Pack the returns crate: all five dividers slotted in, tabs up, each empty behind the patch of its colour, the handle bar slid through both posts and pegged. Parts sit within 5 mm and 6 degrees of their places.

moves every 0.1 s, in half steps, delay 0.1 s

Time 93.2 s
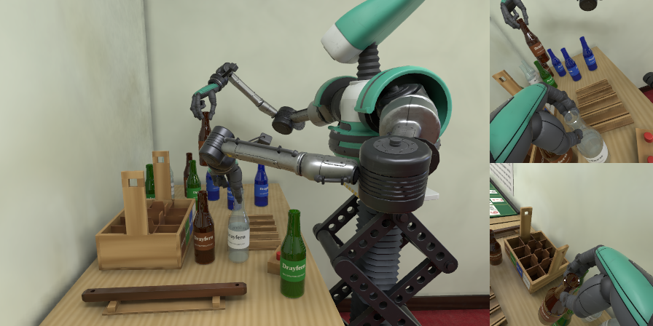C513 R458524544506595468414489450021t515529624i524565625m506565625r490543556l478541551e536534594 L491567449521594527516523404021t515471624i524435625m506437625r490460560l479460554e551533367

R476502393499514502500 L502492501r500499498l500499498
R479504392499516502500t504523492
R480506394500516500500 L500498500
R479506396500514500500 Lr500499499l500499499
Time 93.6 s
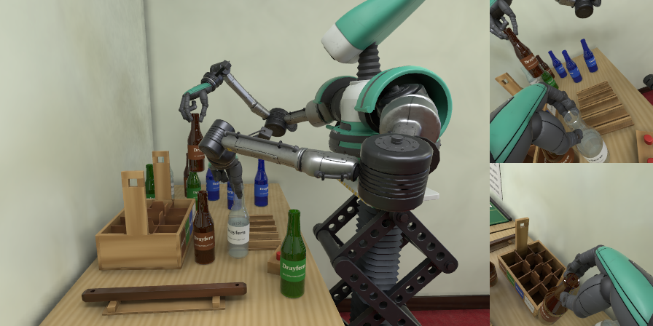C513 R453525521503595468409489460021t516529624i524565625m506565625r490543556l478541551e527534584 L491566450521594527516523404021t515471624i524435625m505437624r490459557l478459552e551533366

R477506397499516502500
R472508398501516503500
R470510399502516501500 Lr499499499
R465510399500518500500
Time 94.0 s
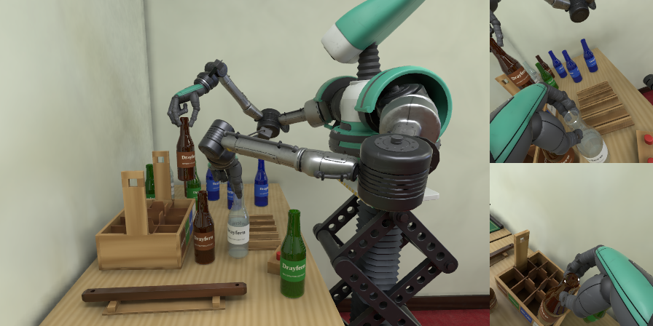C513 R447528499499595468405489470020t516529624i524565625m506565625r490543556l478541551e518533570 L491566449521594527516523404021t515471624i524435625m505437624r490458557l478458551e550533367

R463512400499518502500
R460514402499518502500
R457514405500518500500
R456514407500518500500
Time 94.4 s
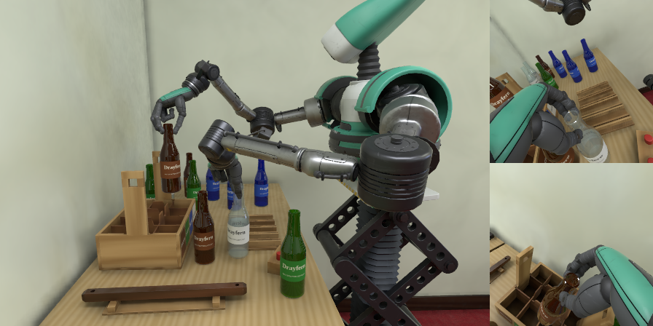C513 R440530480496595469402490481020t516529624i524565625m506565625r490543556l478541551e512531556 L491566449521594527516523404021t515471624i524435625m505437624r490457556l478458551e550533367

R457516409499518502500
R463518422501516503500
R470518437501514503500t501523492
R479514458499510502500
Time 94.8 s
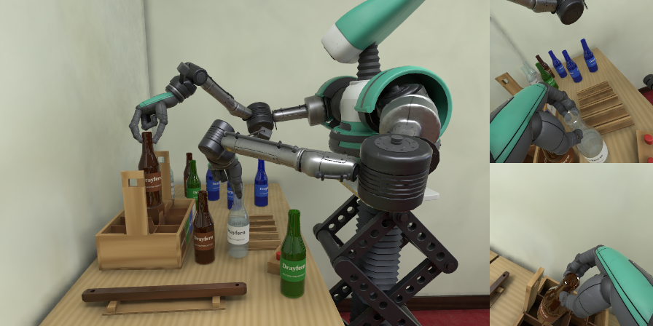C513 R430535459492595470401490495020t516529624i524565625m506565625r490543556l478541551e509525533 L491566449521594527516523404021t515471624i524435625m505437624r489457556l478458551e550533367

R489510479
R494508493500502500500e500494494
R498508499 Le501492498
R501508503
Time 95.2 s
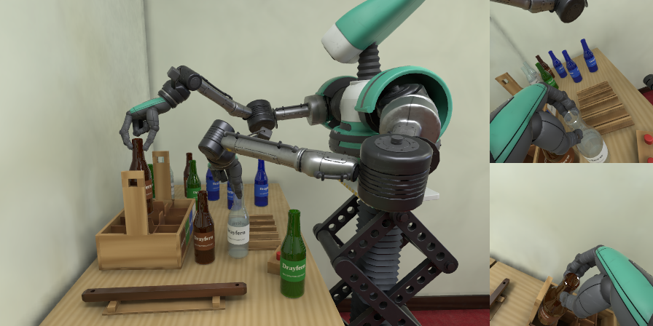C513 R427537455490595471401489498020t515529624i524565625m506565625r490543556l478541551e509524530 L491566449521594527516524404021t515471624i524435625m505437624r489457556l478458551e550532366

R501508503
Lt502476491m500508497
R500500500
hold
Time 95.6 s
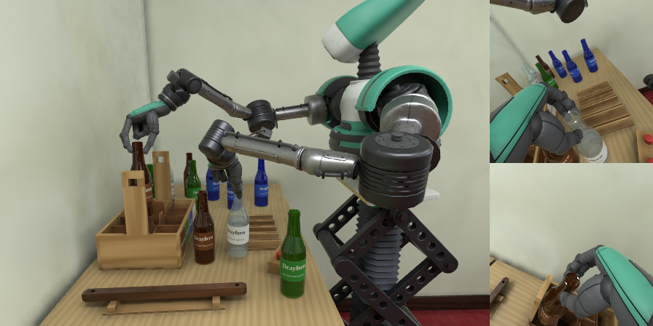C513 R427539455490595471401489498020t515529624i524564625m506565625r490543556l478541551e510525531 L491566449521594527516524404021t515471624i524435625m505437624r489457556l478458551e551532366

hold
hold
hold
L502498501
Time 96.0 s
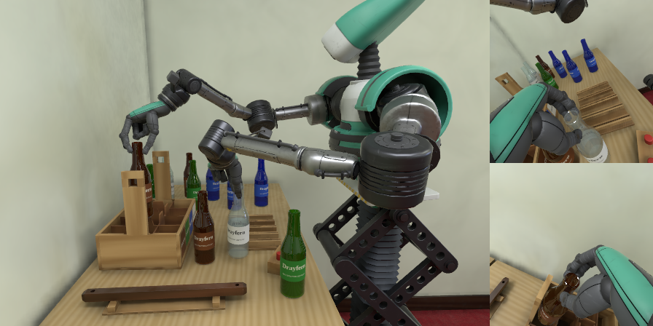C513 R427539455490595471401489498020t515529624i524564625m506565625r490543556l478541551e510525530 L491566449521594527516524404020t514471624i524435625m506436625r489457556l478458551e550532366

hold
hold
R501502503
R499506502
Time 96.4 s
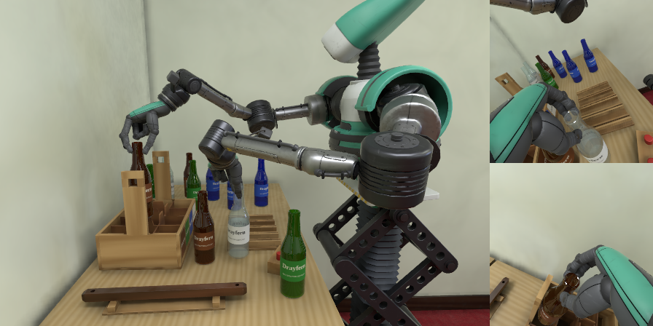C513 R427539455490595471401489498020t515529624i524564625m506565625r490543556l478541551e510525531 L491566449521594527516524404020t514471624i524435625m506436625r489457556l478458551e551532366

R499510504
R499514502
R499524502
R502534501
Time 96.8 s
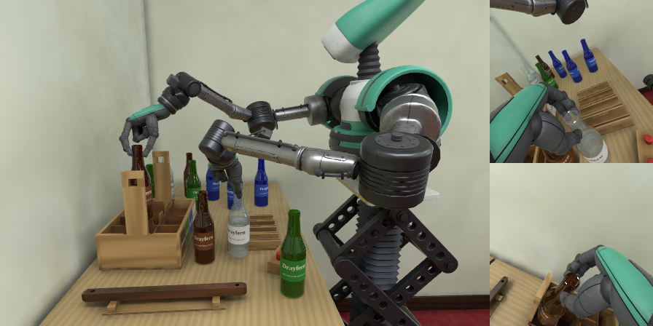C513 R427541455490595471401490498020t515529624i524564625m506565625r490543556l478541551e510526531 L491566449521594527516524404020t514471624i524435625m506436625r489457556l478458551e551532366

R502546501
R500558500
R500570500
R502574501
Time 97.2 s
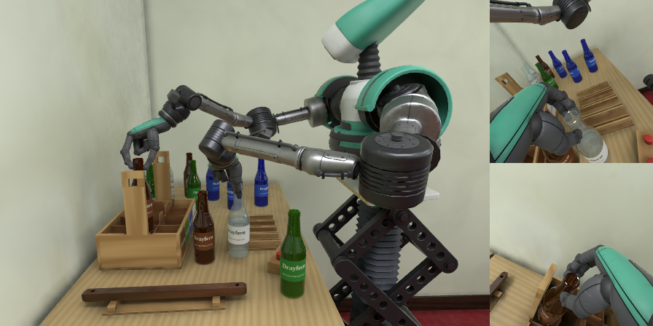C513 R427554455491595471401490498020t515529624i524564625m506565625r490543556l478541551e511533532 L491566449521594527516524404020t514471624i524435625m506436625r489457556l478458551e551532366

R502568501498500499500
R503556499t502518495i498492498m500492497
R503542499t501506498i499497499m500497499
R503526499t500499500i500501500m500501500
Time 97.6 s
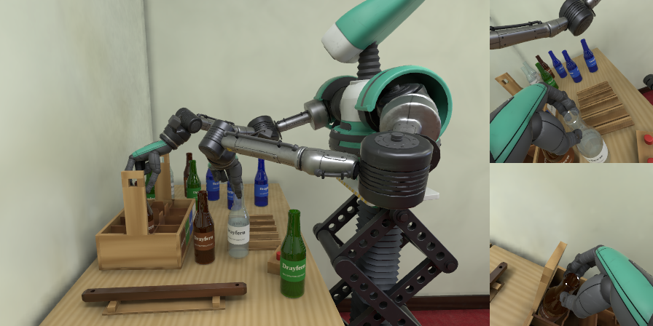C513 R427568455491595470401490498021t515529624i524565625m506565625r490543556l478541551e513540532 L491566449521594527516524404020t514471624i524435625m506436625r489457556l478458551e551532366

R502512501t500499500m500501500
Rt500499500i500502500m500502500
Rt500498500i500502500m500502500
Rt500494500i500505500m500505500r500499501l500499501
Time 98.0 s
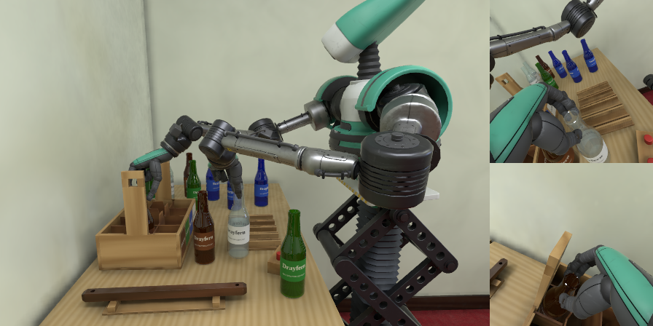C513 R427570455491595470401490498026t515526624i524567625m506568625r490543556l478541551e513540532 L491566449521594527516524404020t514471624i524435625m506436625r489457556l478458551e551532366

Rt500495500i500505500r500499502
Rr500498506l500499504
R500498500r500499504
R500484500l501499506e495488502
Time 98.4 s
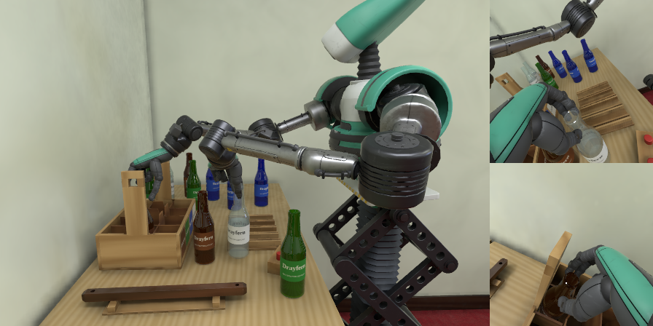C513 R427570455491595470401490498035t515522624i524572625m506572625r490541560l478540554e513540532 L491566449521594527516524404020t514471624i524435625m506436625r489457556l478458551e551532366

R500468500r500500502e492482503 L501496503t504476492i498514495
R503462510502500501500l501499504 L500492504500498500500
R505464521502498501500t500497500i500503500m500503500r500500502l500500502 L498488510500494500500
R506462552504494501500r500500502 L493478523500488500500
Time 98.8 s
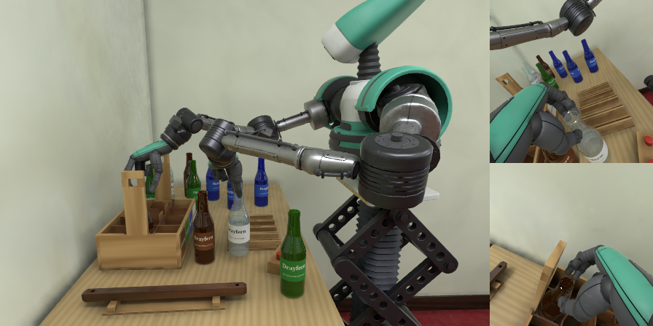C513 R428564456491595471401490498036t515521624i524572625m506572625r490541562l479539559e512538534 L491565450520594527517523404021t514471624i523435625m506436625r489457556l478458551e550532366

R509460578506492502500r500500502 L490468537500480500500
R511460596507490503500r500500502 L487458551500474500500
R511462600509488505500e510496587 L483450558500470500500
R512462603509488505500r500499501e514492587 L475450561500466500500
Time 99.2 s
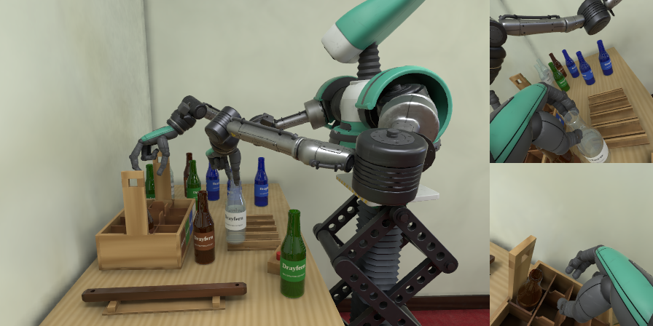C513 R429555476489596475401487490041t515519624i524575625m506575625r490541565l478539559e513538551 L487556460515594530535523409021t514471624i523435625m506436625r489457556l478458551e547530368

R512464603507488503500e518492582 L467452560500464500500
R512466603507488503500r500500501e524492578 L457456557498464499500
R512472605509488505500e527492574 L448460553499464497500
R509474606509486505500 L439462549500464500500
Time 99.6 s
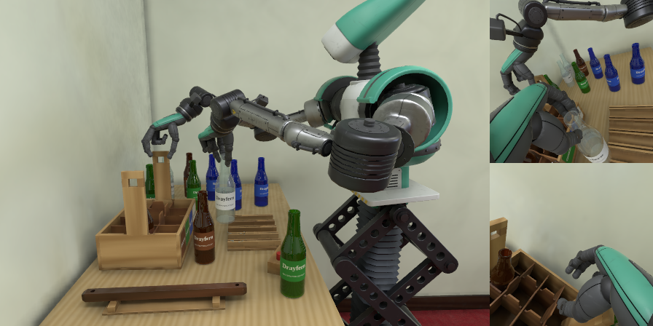C513 R432548495488597479403484482041t515519624i524575625m506575625r490540566l478539559e516536565 L480548471509594532555522419021t514471624i523435625m506436625r489457556l478458551e541527372

R509482606509486505500 L432468549500464500500
R507488605508486507500 L426472549500464500500
R505496607508486507500 L424476548500464500500
R504504608508486507500 L421480549500464500500
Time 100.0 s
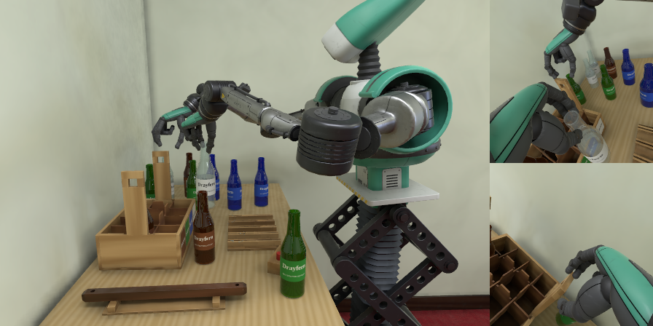C513 R433545521484597484407480469041t515519624i524575625m506575625r490540566l478539559e527535583 L462541483500594533576521439021t514471624i523435625m506436625r489457556l478458551e527522385

R504512608508486507500 L419480551500464500500e452472570
R503516606508486507500 L419480551500464500500
R503518606507486509500 L418482548500462500500
R505520607505486508500 L420486549498464499500
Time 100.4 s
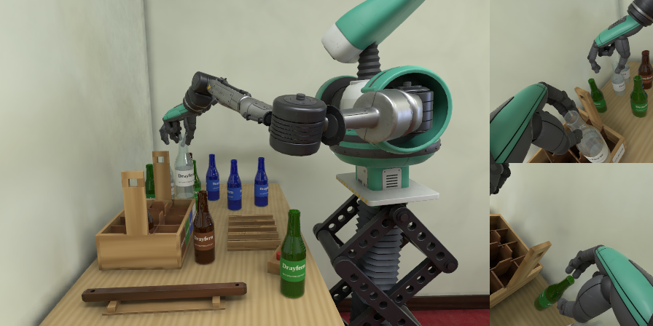C513 R433548542480597487411477460041t515519624i524575625m506575625r490540566l478539559e534535591 L447538493493594533588521458021t514471624i523435625m506436625r489457556l478458551e519518396

R505520607506488507500e540490534 L422488548498466499500
R505520607506490507500 L431492542500468500500
R505522607506490507500 L442496534500474500500
R505522607506488507500 L463500520500482500500
